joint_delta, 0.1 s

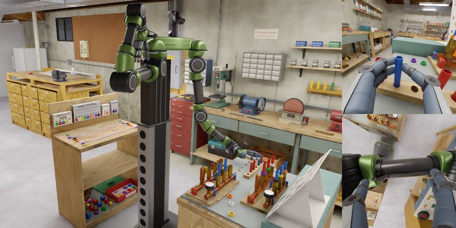R joints 69 79 130 1 110 -1, 144 -380 1643, 0 0 -100, 39 -92 0, 126, tips 0 -75 146, 12 74 147, -12 74 147. L joints 37 1 52 102 -69 -36, 550 373 952, 98 19 -8, 19 -98 0, 9, tips 0 12 144, 12 -14 147, -12 -14 147. Torso joints 839. Base. Camera 1153 -1351 1733, -61 74 -27, 76 64 3

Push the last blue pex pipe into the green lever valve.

R501500500501500499500 L509440678428475631491t500468479i500528486m500529484 B500500500
